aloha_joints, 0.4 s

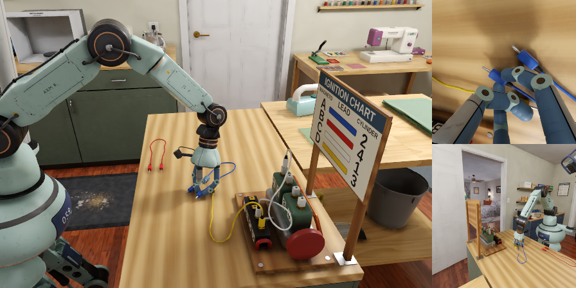R joints -7 44 87 -18 56 -37, 507 -1 878, -18 -27 -95, 53 78 -32, 18, tips 0 28 103, 11 -2 143, -11 -2 144. Torso joints 292. Base. Camera 452 -806 1514, 11 86 -50, 99 -13 -1
[-0.118, 0.772, 1.514, -0.321, 0.981, -0.642, 0.13, 0.000, 0.028, 0.103, 0.011, -0.002, 0.143, -0.011, -0.002, 0.144, 0.292, 0.000, 0.000, 0.000]

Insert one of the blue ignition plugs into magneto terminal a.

[-0.094, 0.661, 1.642, -0.310, 0.831, -0.580, 0.14, 0.000, 0.028, 0.103, -0.013, -0.004, 0.130, 0.012, -0.004, 0.130, 0.292, 0.000, 0.000, 0.000]
